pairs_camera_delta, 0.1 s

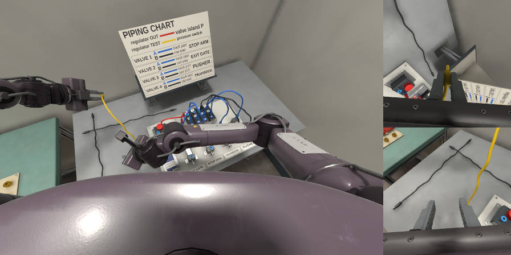R -246 94 543, -68 10 73, 35 -83 44, 42. L -391 -135 586, 27 -18 94, 4 -98 -20, 11. Base. Head 0 62. Camera 1564, 0 -47 -88

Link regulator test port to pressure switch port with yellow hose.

R: position x=+0 y=+0 z=+0 | L: position x=-1 y=+1 z=-35 rotation rx=-0.5 ry=+5.7 rz=-6.4 grip=-11 | base forward=+0 left=+0 turn_left=+0.0 | head pan=-0.1 tilt=+0.0
